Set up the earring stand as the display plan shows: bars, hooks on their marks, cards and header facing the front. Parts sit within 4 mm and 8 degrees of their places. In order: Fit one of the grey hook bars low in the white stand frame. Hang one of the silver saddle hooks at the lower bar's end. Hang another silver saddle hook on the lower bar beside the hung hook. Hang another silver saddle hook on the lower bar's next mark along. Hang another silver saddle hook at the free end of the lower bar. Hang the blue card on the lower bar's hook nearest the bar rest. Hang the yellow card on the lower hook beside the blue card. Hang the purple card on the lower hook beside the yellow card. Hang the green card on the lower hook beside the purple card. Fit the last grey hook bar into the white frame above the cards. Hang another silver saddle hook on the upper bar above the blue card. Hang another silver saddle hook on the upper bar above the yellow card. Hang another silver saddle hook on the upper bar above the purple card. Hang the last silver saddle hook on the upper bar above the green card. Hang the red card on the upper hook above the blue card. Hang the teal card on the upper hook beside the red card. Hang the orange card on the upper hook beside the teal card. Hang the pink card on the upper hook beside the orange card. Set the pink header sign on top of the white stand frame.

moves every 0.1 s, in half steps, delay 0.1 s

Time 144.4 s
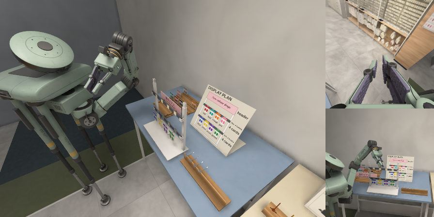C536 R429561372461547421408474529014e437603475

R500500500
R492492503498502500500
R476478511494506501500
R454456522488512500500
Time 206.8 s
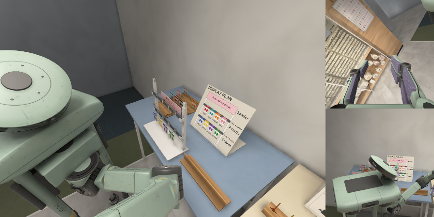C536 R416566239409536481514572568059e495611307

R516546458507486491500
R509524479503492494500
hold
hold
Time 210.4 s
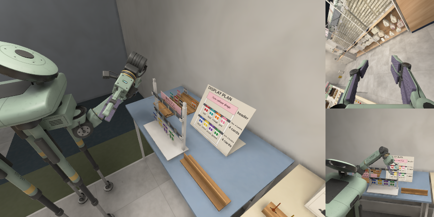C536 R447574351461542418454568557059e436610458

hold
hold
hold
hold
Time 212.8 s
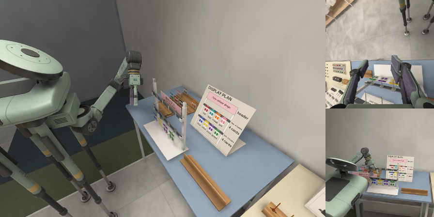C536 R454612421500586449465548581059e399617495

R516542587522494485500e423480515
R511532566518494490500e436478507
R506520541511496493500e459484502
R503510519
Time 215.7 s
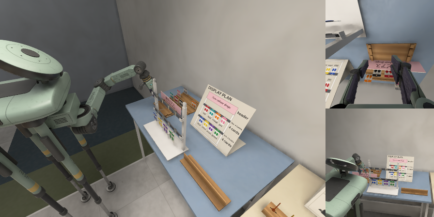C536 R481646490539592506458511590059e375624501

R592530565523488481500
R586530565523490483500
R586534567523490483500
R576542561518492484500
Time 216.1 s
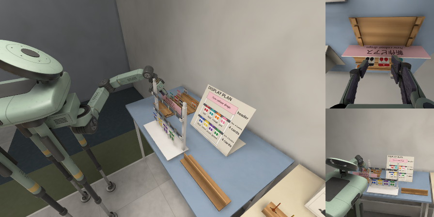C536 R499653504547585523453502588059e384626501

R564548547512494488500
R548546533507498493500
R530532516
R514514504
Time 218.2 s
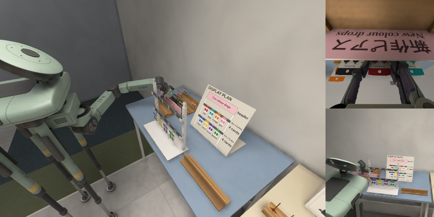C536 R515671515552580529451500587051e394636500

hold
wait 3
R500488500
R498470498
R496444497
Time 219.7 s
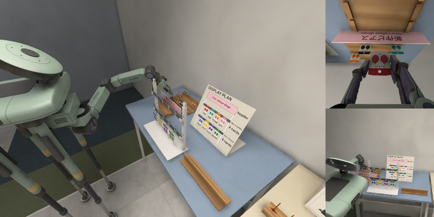C536 R498644503552580530450500587051e379621500

R412474433497500506500
R413476431e444486496
R413480429497500506500e450488495
R414482425
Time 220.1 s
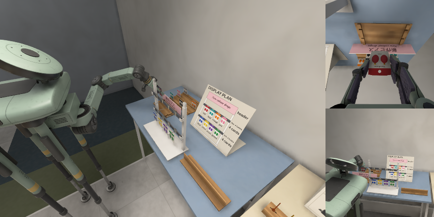C536 R480638490550581529450499587051e367617499

R420484424497500506500
R425484417
R434482408
R449480402498502502500
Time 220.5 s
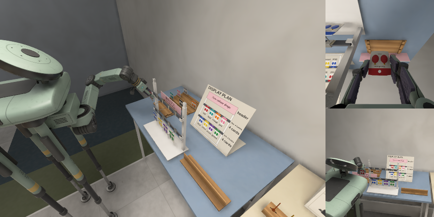C536 R464634473548583529450499587051e360613497

R466478396496502501500
R483476393
R495474390
R507474396498500502500e576448476
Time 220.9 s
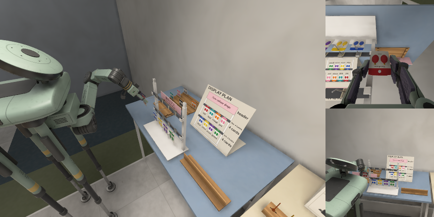C536 R457629452548583528451499587051e366602493

R515474405e590462480
R523482439496500499500e569478483
R525488469e542486488
R525494495e534508501
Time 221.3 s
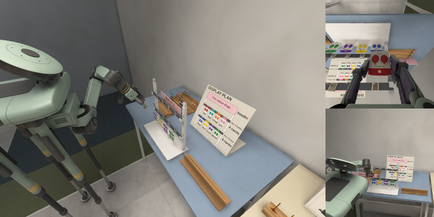C536 R460625437548584527451500587051e378596490

R525498508e539524510
R517502508e527524510
hold
R500500500
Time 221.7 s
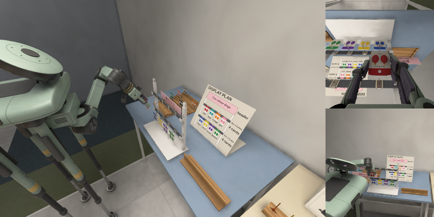C536 R465624437548584526451501587051e385600491

hold
hold
hold
R502496500
R506492501
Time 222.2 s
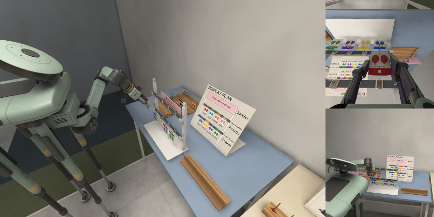C536 R465624437548584527451501587051e385599491

R508490503
R506492503
R506492503
R506492503
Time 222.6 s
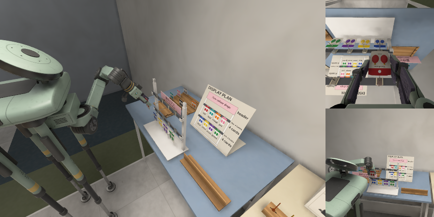C536 R466623437548584526451501587051e386599490

R506492503
R506492503
R508494503502498498500
R509498505
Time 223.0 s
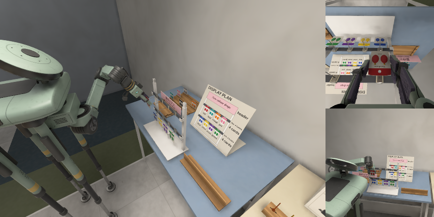C536 R467621438548584527450501587051e386598490

R511502506500500500500
R509504505
R509506505
R509506505
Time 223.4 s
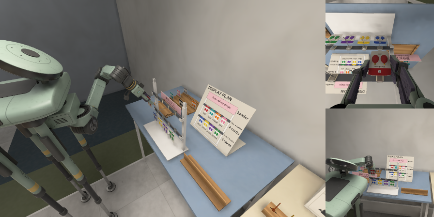C536 R469621439548583527450501587051e387598490

R509504505
R509500505
R511500506
R511500506
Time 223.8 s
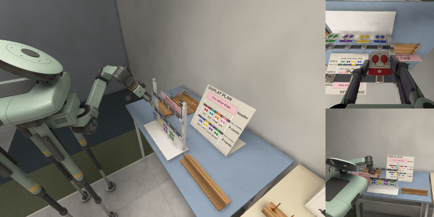C536 R471622440548583527450501587051e388599490

R511502506
R509502505
R509502507
R507500505
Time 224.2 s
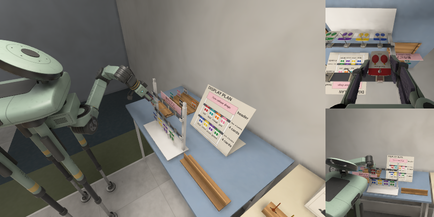C536 R473622441548583527450501587051e388599490

hold
hold
hold
R500500500500500500510
R500500500500500500507
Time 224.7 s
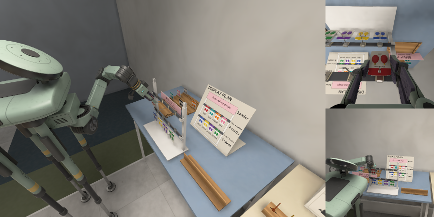C536 R474622442548583527450501587051e388599490

hold
hold
R496494497
R491482495
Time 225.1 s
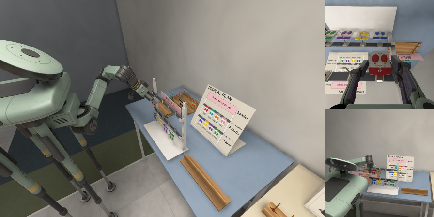C536 R474622442548583527450501587058e388599490

R481468489
R474456486
R471452490
R471458502
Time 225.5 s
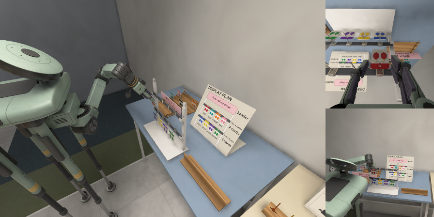C536 R470615439548583527450501587058e387596488

R472468528500500498500
R469474562498502498500
R467482590496502497500
R473492605498502498500
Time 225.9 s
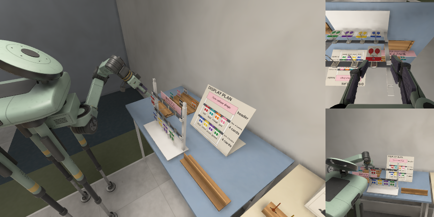C536 R464608447550583526451502587058e378601493

R484508613e422542523
R498524611500500498500e429538516
R514536603
R531550597
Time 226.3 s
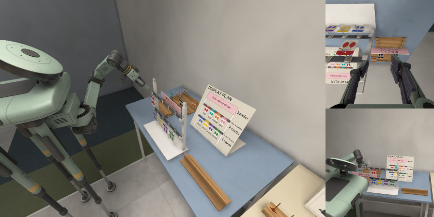C536 R461610467551582525452503588058e368608496

R544560591502498500500
R549564582504498501500
R550564578
R552566576
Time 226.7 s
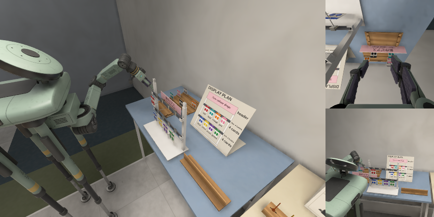C536 R470623488550582526451503587058e367620500

R552566578
R554564578504500499500
R555564581
R558564579504498499500
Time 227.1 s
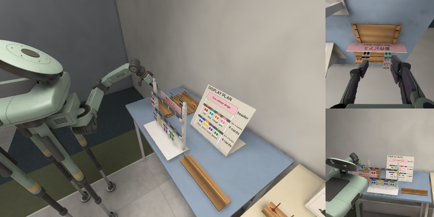C536 R479635502550582526451502587058e369626502

R558564575
R558566573
R558568565503500496500
R557572556
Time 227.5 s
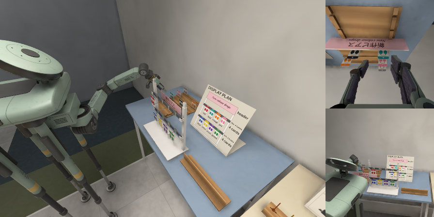C536 R490648518550582527451501587058e376633503

R549564539e536536499
R535546523502498498500e531530498
R521528509e518518499
R510510501e506504501
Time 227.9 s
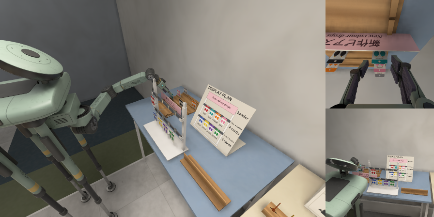C536 R500662528551581528451501587058e384641502

hold
hold
hold
hold
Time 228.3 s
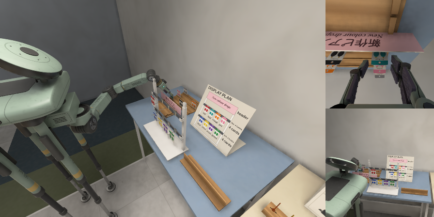C536 R501662528551581529450500587058e383641502

hold
hold
hold
R506510503
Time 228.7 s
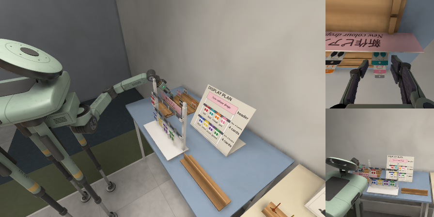C536 R501662528551581529450500587058e384640502

R511520506502500498500
R519532509
R523536511
R521534511
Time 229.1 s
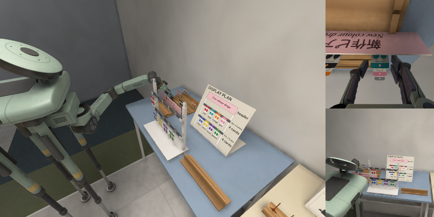C536 R504668529552580530450500587058e386643502

R517524510
R507512505
hold
R500500500
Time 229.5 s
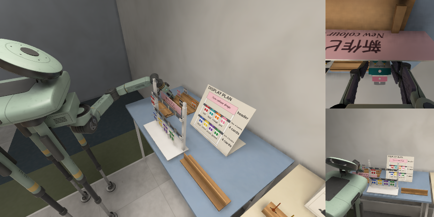C536 R506671531552580530450500587058e387644502

R500500500500500498487
hold
R500500500
hold
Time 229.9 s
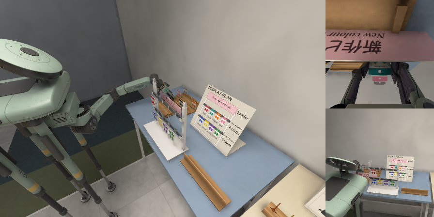C536 R506671531553580530450500587052e387645502

hold
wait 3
R500488500
R498472500
R496446497
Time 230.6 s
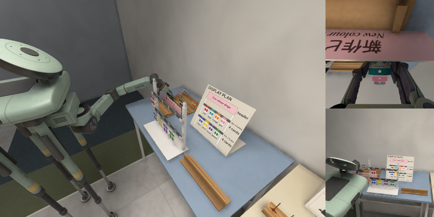C536 R506670531553580530450500587051e387644502

R495428495
R488420484
R478426471e490466501
R463434448500500502500e473476502
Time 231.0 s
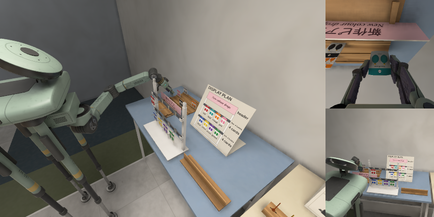C536 R504655529553580530450500587051e387635502

R449444430e463476503
R443456419
R439464415497502504500
R436470412
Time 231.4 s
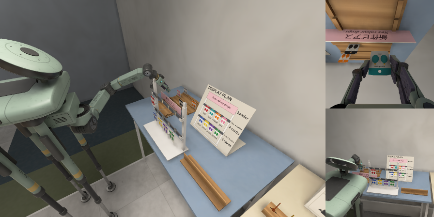C536 R494644514552580530450500587051e378631502

R436474412497500504500
R434478410497500504500
R434482410497502506500e472486498
R432486412495502505500
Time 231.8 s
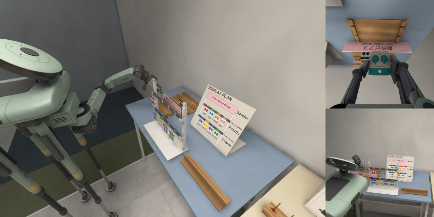C536 R481639496551581530451499587051e370627502

R430488409
R432488412497500504500
R434488408497502504500
R441488403495502503500
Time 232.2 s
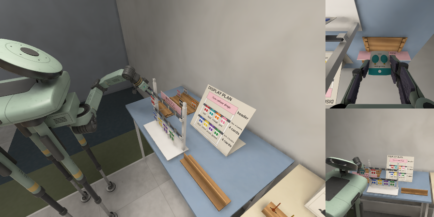C536 R467636478550582528451500587051e365623501

R451488400e496452487
R467486392e505424478
R481482388e526416475
R500480387e566432477
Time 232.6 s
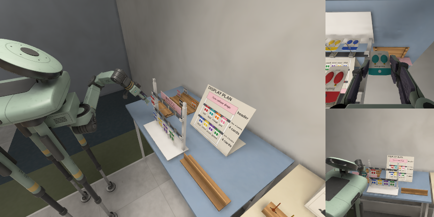C536 R458633457549583527451500587051e366610498

R513478391498500502500e589438472
R526478390
R531476395e596436453
R536476402500500500500e612458453
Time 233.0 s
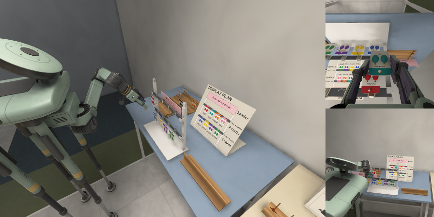C536 R461628435548583527451500587051e384597490

R541478413e612472449
R539484441500498500500e578480461
R534490471
R531496496
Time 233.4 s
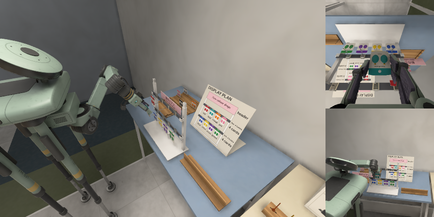C536 R469624420547584528450499587051e402592482

R527498510
R517500510
hold
hold
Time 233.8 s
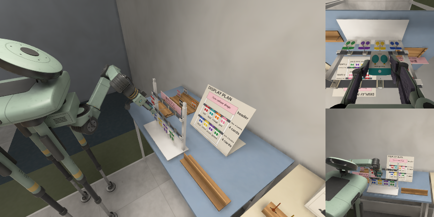C536 R473624421547584527450500587051e402592482

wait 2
R502498500
R504496503
R505494505
R507492505
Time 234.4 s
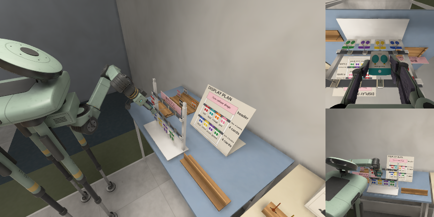C536 R474624421548584527450500587051e402592482

R507492505
R505492505
R505492505
R505492505
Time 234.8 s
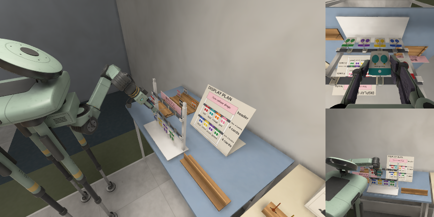C536 R475622422548584527450500587051e402592482

R507494505
R509496505
R512500504
R510504503e514514502
